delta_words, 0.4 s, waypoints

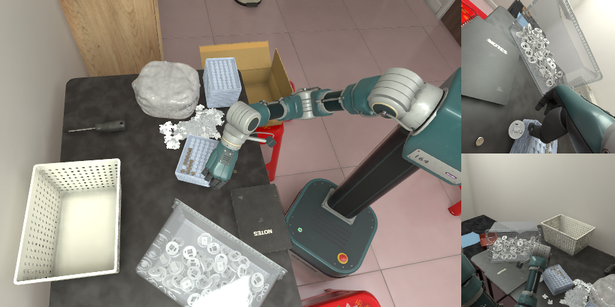R 40 884 407, -28 96 4, -22 -3 -98, 17, tips 16 24 124, 16 68 125, 6 44 73, -9 40 66, -21 39 59. Camera 949, 9 87 49, 100 -10 0

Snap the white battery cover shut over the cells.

R right 5 down 7 away 19 ccw 3 tipright 3 open 2t500499501i499503500m500500500r500500500l500500500
